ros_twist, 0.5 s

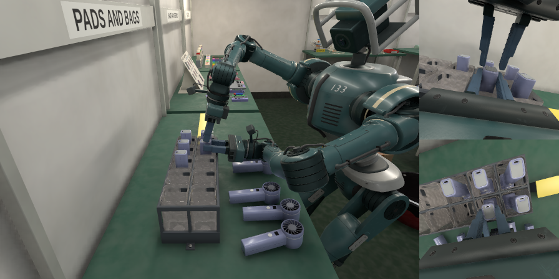R 515 -11 991, 26 -5 -96, -19 -98 0, 27. L 515 -10 956, 98 -18 13, -18 -98 -1, 29. Base. Camera 620 726 1351, -14 -88 -45, -99 16 -2

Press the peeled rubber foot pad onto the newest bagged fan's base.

right_twist: {linear: {x: 0.019, y: -0.003, z: -0.015}, angular: {x: 0.00, y: 0.00, z: 0.00}}
right_gripper: {position: 0.013}
left_twist: {linear: {x: 0.000, y: 0.000, z: 0.000}, angular: {x: 0.00, y: 0.00, z: 0.00}}
left_gripper: {position: 0.020}
cmd_vel: {linear: {x: 0.000, y: 0.000}, angular: {z: 0.000}}
